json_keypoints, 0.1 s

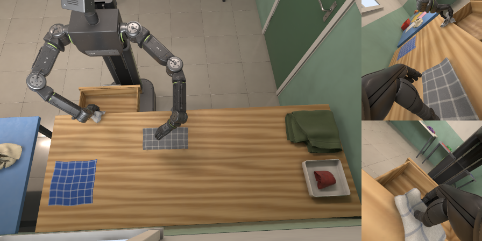R 395 -126 796, 1 0 -100, -100 1 -1, 4, tips 16 35 103, 17 51 105, 3 50 104, -10 49 102, -24 49 92. L 588 351 888, 0 0 -100, -34 94 0, 81, tips 12 10 103, 18 -89 104, 3 -90 105, -11 -91 102, -23 -85 87. Base. Camera 1063 432 2217, -38 2 -92, 5 100 0
{"right": {"points": [393.7, -125.9, 916.0, 406.7, -126.0, 796.2, 383.2, -125.9, 795.9], "thumb": [16.0, 34.6, 102.6], "index": [17.1, 51.5, 105.3], "middle": [3.0, 49.9, 104.4], "ring": [-10.5, 48.7, 102.4], "little": [-23.5, 49.5, 91.9]}, "left": {"points": [587.8, 352.0, 1007.7, 570.6, 398.8, 887.5, 604.8, 304.1, 887.9], "thumb": [12.2, 10.4, 103.3], "index": [18.0, -88.8, 104.3], "middle": [3.0, -89.8, 105.5], "ring": [-10.7, -90.6, 102.5], "little": [-23.0, -85.1, 87.2]}, "base": [0.0, 0.0, 0.000]}

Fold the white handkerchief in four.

{"right": {"points": [393.8, -125.9, 915.5, 409.4, -126.1, 795.1, 373.2, -125.9, 795.9], "thumb": [11.9, 22.4, 104.7], "index": [18.1, 54.0, 105.2], "middle": [3.0, 54.1, 105.3], "ring": [-10.5, 54.6, 102.4], "little": [-23.5, 56.0, 91.9]}, "left": {"points": [588.0, 351.8, 1008.0, 570.8, 398.6, 887.8, 605.0, 304.0, 888.2], "thumb": [12.3, 10.4, 103.3], "index": [18.0, -89.5, 104.4], "middle": [3.0, -90.0, 105.5], "ring": [-10.6, -90.5, 102.5], "little": [-23.3, -87.6, 85.6]}, "base": [0.2, 0.0, 0.000]}
